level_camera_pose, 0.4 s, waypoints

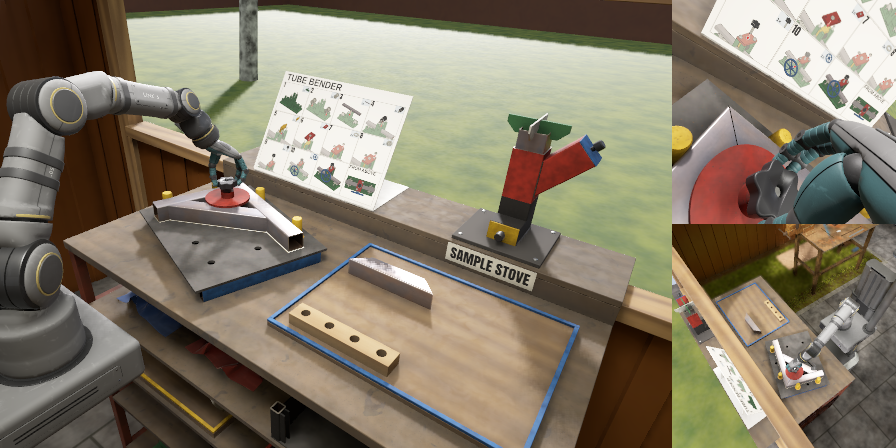R -253 480 1072, -9 100 -4, 90 10 43, 43, tips 5 11 104, 21 66 105, 5 68 106. Base. Camera 604, 2 48 88, 100 -4 0
R437620518491600496590510543043t500500500i500500500m500500500 B500500500

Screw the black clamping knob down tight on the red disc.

R437620518491600495590510543053t502494500i499507500m500507500
